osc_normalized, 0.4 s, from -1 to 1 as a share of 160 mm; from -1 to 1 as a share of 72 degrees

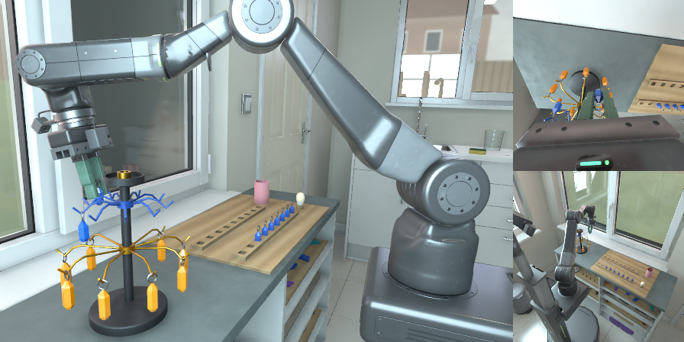R 666 205 202, -24 -5 -97, 14 -99 1, 16. Base. Camera 153 710 381, 34 -92 -19, -93 -36 3

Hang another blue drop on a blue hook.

[-0.084, 0.359, 0.028, 0.002, 0.007, 0.036, 0.99, 0.000, 0.000, 0.000]
